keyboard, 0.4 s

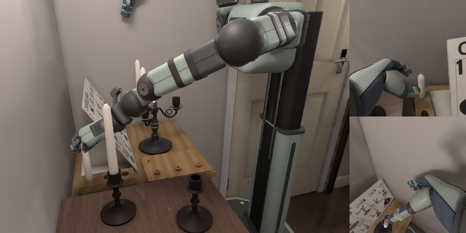R -196 -24 1070, -25 89 -39, -36 28 89, 81, tips 13 -10 103, 18 89 104, 3 90 105, -11 90 102. L -252 340 624, -39 79 47, 76 -1 65, 39, tips 13 -13 104, 20 -65 105, 5 -65 105, -8 -33 55. Base. Camera 515, 0 38 93, 100 1 0

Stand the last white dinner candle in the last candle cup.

L> a2 f2 w3 x1
